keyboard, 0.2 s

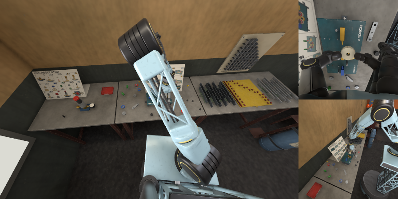R 142 800 591, 0 100 0, 10 0 -100, 34, tips 0 -30 158, 30 95 176, 0 27 160, -30 94 176. Base. Camera 1771, 0 83 56, 100 0 0

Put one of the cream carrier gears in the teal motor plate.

> a1 f6 x15
